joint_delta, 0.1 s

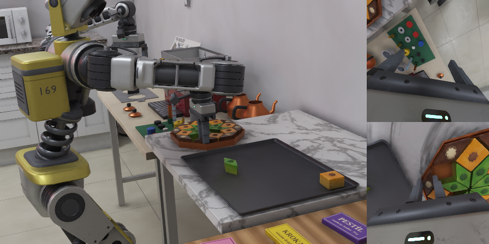R joints 82 37 -95 112 -100 83 -92, 385 -115 36, 0 0 -100, 21 98 0, 25. L joints 111 74 -91 122 -74 103 -94, 340 301 221, 0 0 -100, -59 81 0, 110. Torso joints 366. Base. Camera -363 -1350 528, 46 84 -29, 86 -50 -7

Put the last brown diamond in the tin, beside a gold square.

R500500500500500500500527 B500500500
